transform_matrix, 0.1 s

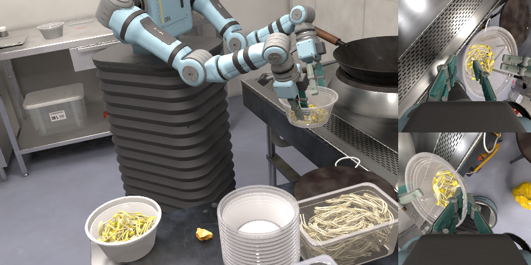R 541 -93 892, 11 40 -91, 0 -91 -40, 7. L 540 55 904, 30 -37 -88, 0 -92 39, 36. Camera 904 -1146 1409, -50 74 -45, 85 51 -12
right matrix: 0.994 -0.003 0.108 0.541 -0.047 -0.914 0.402 -0.093 0.098 -0.405 -0.909 0.892; gripper: 0.007
left matrix: 0.953 0.003 0.304 0.540 0.120 -0.922 -0.369 0.055 0.279 0.388 -0.878 0.904; gripper: 0.036

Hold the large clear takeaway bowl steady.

right matrix: 0.994 -0.003 0.108 0.541 -0.046 -0.914 0.404 -0.093 0.097 -0.406 -0.909 0.893; gripper: 0.005
left matrix: 0.950 -0.001 0.311 0.543 0.121 -0.921 -0.371 0.051 0.287 0.390 -0.875 0.897
